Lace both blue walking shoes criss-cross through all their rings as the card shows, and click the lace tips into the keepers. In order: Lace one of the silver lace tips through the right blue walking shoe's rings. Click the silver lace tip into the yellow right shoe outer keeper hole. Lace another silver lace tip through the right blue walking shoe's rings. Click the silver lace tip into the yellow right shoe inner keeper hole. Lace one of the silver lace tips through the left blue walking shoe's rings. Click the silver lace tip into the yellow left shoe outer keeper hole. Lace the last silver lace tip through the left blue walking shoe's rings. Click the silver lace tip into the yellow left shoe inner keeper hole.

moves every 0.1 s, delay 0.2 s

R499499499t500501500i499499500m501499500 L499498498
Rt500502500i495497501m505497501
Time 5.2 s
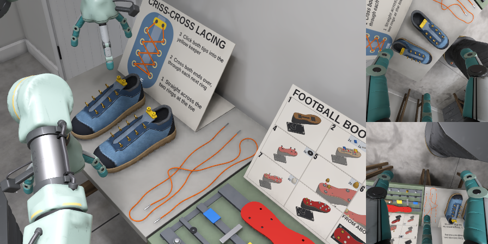C544 R440666376500600500472500596142t500418647i571541647m429541647e452630311 L444661491500600500528500404142t500582647i571459647m429459647e377625490

Rt500520506i482489506m518489506
Rt500527507i482489505m518489505 L499499499
R499499498t500527506i481489504m519489504
Rt500531501i481490502m519490502
Rt500532497i481490500m519490500
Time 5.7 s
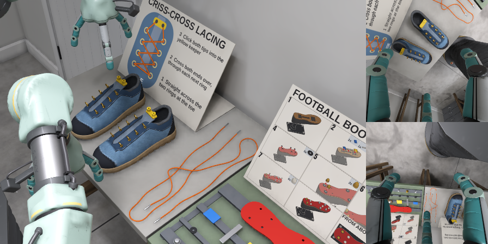C544 R440666376500600500472500596115t500436652i557532651m443532651e451630311 L444661491500600499528499404142t500582647i571459647m429459647e377625490

Rt500533493i481490499m519490499
Rt500532487i482489497m518489497
Rt500530484i483490496m517490496
Rt500527480i484491496m516491496
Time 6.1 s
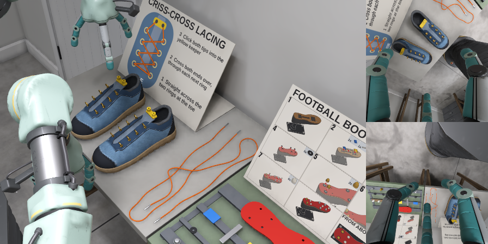C544 R440666376500600500472500596061t500470652i537522653m463522653e451630311 L444661491500600499528500404142t500582647i571459647m429459647e377625490

Rt500522481i486492496m514492496
Rt500518484
Rt500512489
Rt500506491
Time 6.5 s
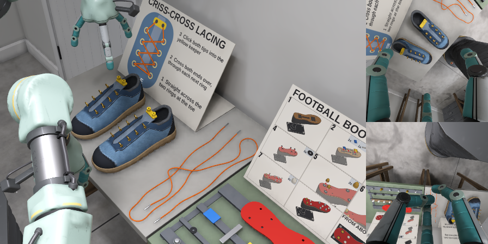C544 R440666376500600500472500596015t500512628i515509648m485509648e452630311 L444661491500600499528500404142t500582647i571459647m429459647e377625490

Rt500502495
Rt500500497
R499498498t500499497
R498498497
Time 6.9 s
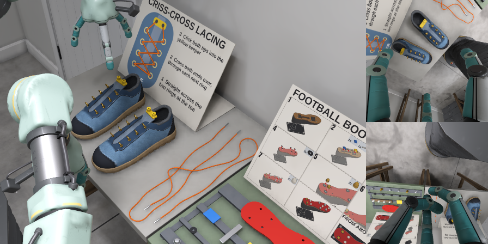C544 R440666376500600500472500596016t500524615i510506646m490506646e451630311 L444661491500600499528500404142t500582647i571459647m429459647e377625490

Rt500500496
Rt500501496
hold
Rt500500499
hold
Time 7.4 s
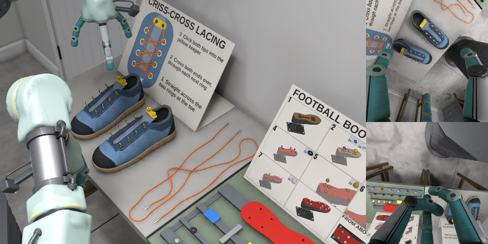C544 R440666376500600500472500596015t500523610i510506646m490506646e451630311 L444661491500600499528500404142t500582647i571459647m429459647e377625490

Rt500500501 Lt500499499i498501499m502501499
Lt500491503i488507504m512507504
Rt500500501 Lt500473507i482511505m518511505
Rt500500502 Lt500473506i482511504m518511504
Rt500500502 Lt500471504i481511503m519511503
Rt500500502 Lt500467498i481510501m519510501
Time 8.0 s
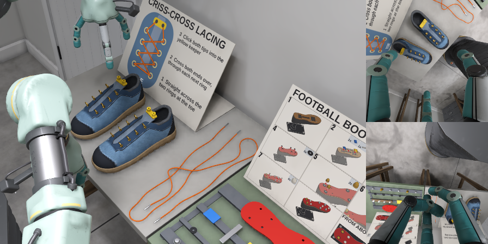C544 R440666376500600500472500596016t500524610i510506646m490506646e451630311 L444661491500600499528500404126t500571650i561465649m439465649e377625490

Rt500500502 Lt500466494i481510500m519510500
Rt500500502 Lt500467489i482510498m518510498
Rt500500502 Lt500469485i482511497m518511497
Lt500472482i484509497m516510497
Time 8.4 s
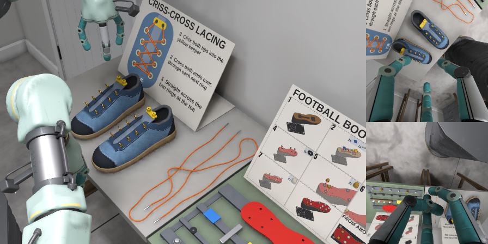C544 R440666376500600500472500596016t500524613i510506646m490506646e451630311 L444661491500600499528500404062t500528651i538478652m462478652e377625490

Rt500500499 Lt500475479i486508497m514508497
Lt500480479i490506497m510506497
Lt500484482
Lt500488480
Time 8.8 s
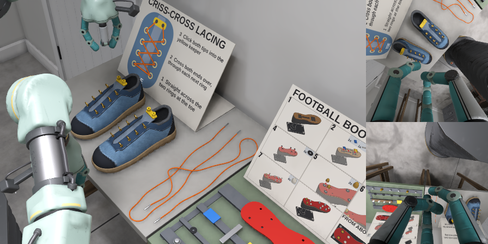C544 R440666376500600500472500596016t500524615i510506646m490506646e451630311 L444661491500600499528500404019t500494633i520488649m480488649e377625490

Rt500500501 Lt500493489
Lt500498494
Rt500500501 L499498498t500500496
L498497497m501500500
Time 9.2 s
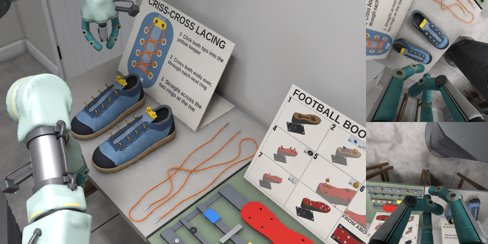C544 R440666376500600500472500596016t500524613i510506646m490506646e451630311 L444661491500600499528499404022t500472606i513493647m487493647e377625490

Lt500500496
Lt500500496
Rt500500499
Lt500500499
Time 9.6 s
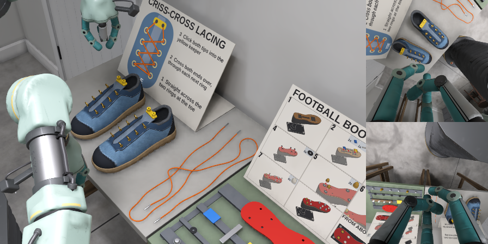C544 R440666376500600500472500596016t500524614i510506646m490506646e451630311 L444661491500600499528500404021t500472602i512493647m488493647e377625490

Rt500500501
Rt500500501 Lt500500501
R499501499 L499500498t500500501
R499507499e500509501 L499506498t500500502e503509499
R499516499e501518500 L499516498e503518499
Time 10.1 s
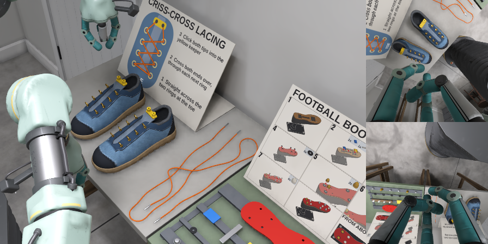C544 R440666376500600500472500596016t500524615i510506646m490506646e451630311 L444661491500600499528500404021t500472600i512493647m488493647e377625490

R499525499e501526500 L499525499t500500502e503526500
R500528499t500500499e502529500 L499529499e503529500
R500527499e501529500 L499527498e503528499
R499521498t500500501e499524500 L499520498t500500498e504524496
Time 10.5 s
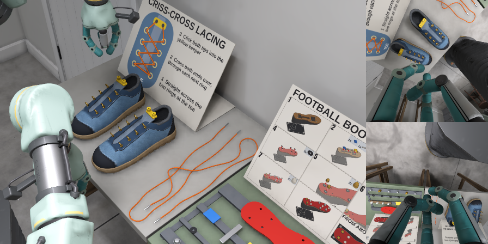C544 R440672376500600500472500596016t500524615i510506646m490506646e452634311 L444667490500600500528500404021t500472602i512493647m488493647e377629490

Rt500500501 L499510498
hold
hold
Lt500500501
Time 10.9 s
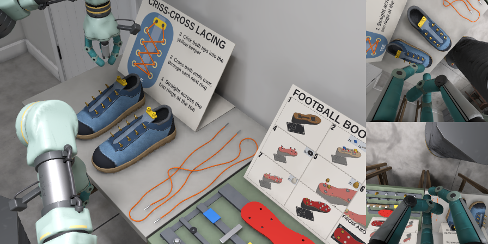C544 R440679376500600500472500596016t500524615i510506646m490506646e452642311 L444673490500600499528499404021t500472600i512493647m488493647e377638490

hold
Rt500500499 Lt500500502
hold
B500503500
B500510499
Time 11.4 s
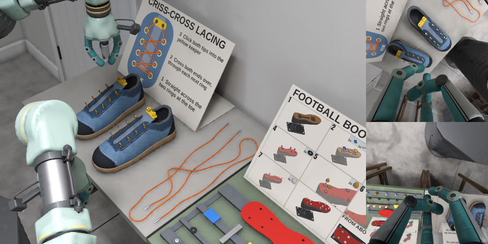C544 R440679376500600500472500596016t500524614i510506646m490506646e451643311 L444673490500600499528500404022t500472602i512493647m488493647e377638490

Rt500500501 Lt500500498 B500519499
B500529499
R498499504 B501538498
B501546497
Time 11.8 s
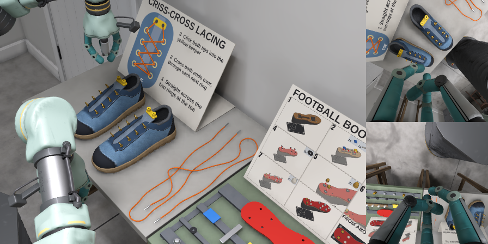C544 R439679378500600500472500596016t500524614i510506646m490506646e450643314 L444673493500600500528500404021t500472602i512493647m488493647e376638493

Rt500500499 Lt500500501 B501553497
B500558497
L498499500t500500502 B500562497
B501565497
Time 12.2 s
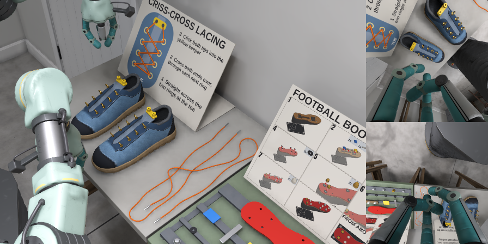C544 R434679400500600500473500596016t500524614i510506646m490506646e445643332 L439673514500600500527500404022t500472601i512493647m488493647e372638511

Rt500500501 B501566497
Lt500500498 B501565497
B501563497
L499498497 B501559497
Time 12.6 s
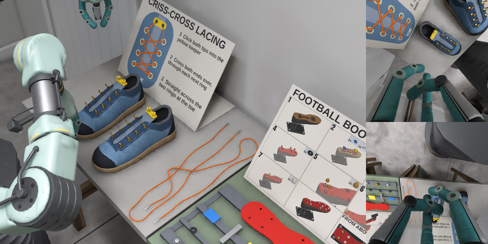C544 R426679426500600500474500597016t500524615i510506646m490506646e437643357 L432674540500600499526499403021t500472603i512493647m488493647e366638537

Rt500500499 B500554497
Lt500500501 B500548497
B500540498
Lt500500502 B501532498
